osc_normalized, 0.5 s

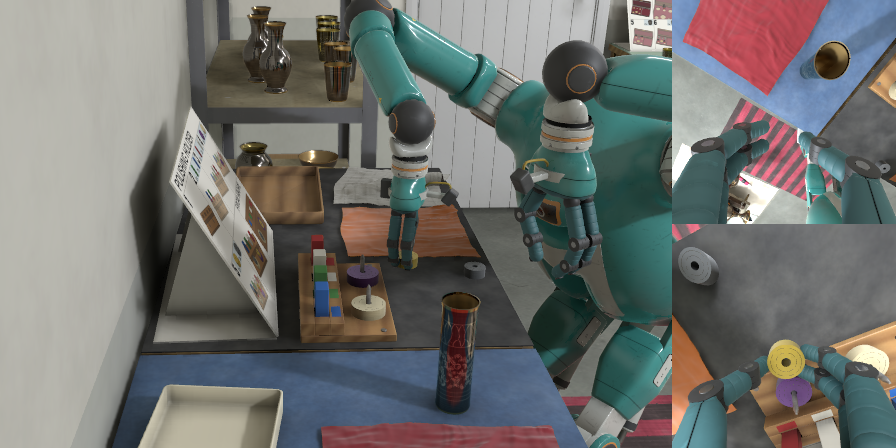R 456 -50 67, 1 1 -100, 76 65 1, 27, tips 0 -22 144, 12 25 146, -12 21 145. L 517 320 225, 0 0 -100, 0 -100 0, 31, tips 0 25 145, 12 -24 147, -12 -24 147. Base. Camera 1267 964 661, -51 -77 -38, -84 55 1

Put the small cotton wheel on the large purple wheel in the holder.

[0.179, -0.144, 0.136, -0.011, -0.003, 0.001, 0.80, 0.000, 0.000, 0.000, 0.000, 0.000, 0.000, 0.000, 0.000, 0.000, 0.000, 0.000, 0.000, 0.000, 0.000, 0.000, 0.50, 0.000, 0.000, 0.000, 0.000, 0.000, 0.000, 0.000, 0.000, 0.000, 0.000, 0.000, 0.000]
